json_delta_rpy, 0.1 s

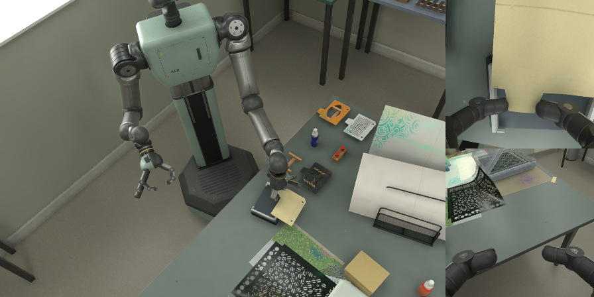R 533 -249 1056, 87 11 -48, 13 -99 0, 46, tips 0 -33 129, 23 103 129, 0 30 130, -23 103 129. L 614 212 850, 0 1 -100, 65 -76 -1, 27, tips 0 26 129, 23 -97 134, 0 -19 131, -23 -97 134. Base. Camera 1380 -51 2293, -60 5 -80, 28 95 -15

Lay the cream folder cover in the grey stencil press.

{"left": {"position": {"x": 5.0, "y": -2.6, "z": -2.1}, "rotation": {"roll": -0.1, "pitch": 0.0, "yaw": 0.7}, "grip": 0.19}}
